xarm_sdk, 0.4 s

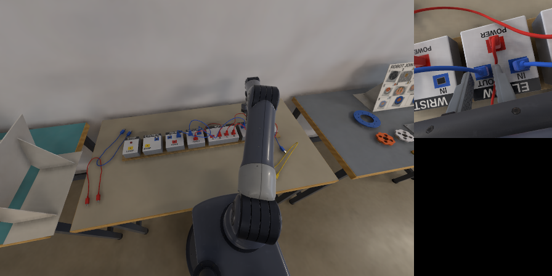R 573 -231 76, -46 -3 -89, -6 100 0, 30. Base. Head -10 54. Camera 14 140 770, 58 -10 -81, -18 -98 0
arm.set_servo_cartesian([573.2, -231.5, 76.1, -179.9, -27.3, -176.4])
arm.set_gripper_position(230)
base.move(0.0, 0.0, 0.0)
head.move(-10.1, 54.0)

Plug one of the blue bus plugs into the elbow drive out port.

arm.set_servo_cartesian([582.3, -232.6, 105.5, -179.7, -26.8, -175.5])
arm.set_gripper_position(200)
base.move(0.1, -0.2, 0.0)
head.move(-10.0, 54.1)
